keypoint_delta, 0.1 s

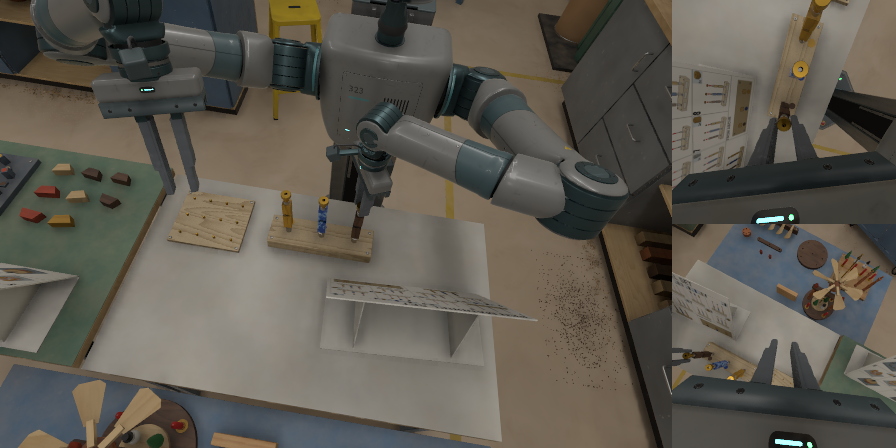R -214 467 349, 8 92 -38, -98 0 -20, 25. L 113 718 492, 0 100 0, -27 0 96, 25. Base. Camera 1756, 6 85 52, 100 -7 0

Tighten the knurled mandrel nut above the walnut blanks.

R500500500499501499499501499 L499501499470500497532500505 B500500500
